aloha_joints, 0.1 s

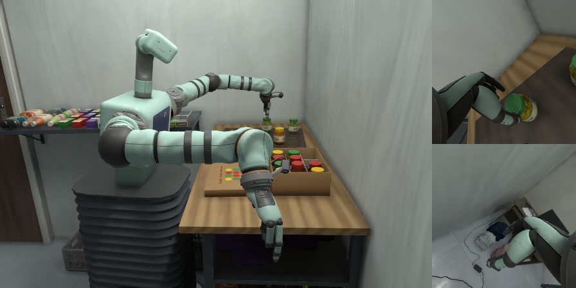R joints 74 91 -64 81 94 -99 112, 531 -584 143, 0 0 -100, 33 -94 -1, 38, tips 12 5 104, 13 73 105, 5 37 62. L joints 77 90 -79 61 98 -96 120, 482 691 105, 0 -1 -100, 12 -99 1, 38, tips 13 -4 104, 12 -73 105, 5 -36 62. Torso joints 211. Base. Camera 543 -1170 546, -18 93 -31, 98 17 -4
[1.350, 1.565, -1.375, 1.068, 1.710, -1.682, 2.096, 0.47, 0.013, -0.004, 0.104, 0.012, -0.073, 0.105, 0.005, -0.036, 0.062, 1.295, 1.591, -1.111, 1.416, 1.641, -1.733, 1.963, 0.47, 0.012, 0.005, 0.104, 0.013, 0.073, 0.105, 0.005, 0.037, 0.062, 0.211, 0.000, 0.000, 0.000]

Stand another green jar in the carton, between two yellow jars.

[1.350, 1.566, -1.375, 1.071, 1.707, -1.681, 2.098, 0.47, 0.013, -0.004, 0.104, 0.012, -0.073, 0.105, 0.005, -0.036, 0.061, 1.295, 1.590, -1.111, 1.416, 1.641, -1.734, 1.963, 0.48, 0.012, 0.005, 0.104, 0.013, 0.073, 0.105, 0.005, 0.037, 0.062, 0.211, 0.000, 0.000, 0.000]
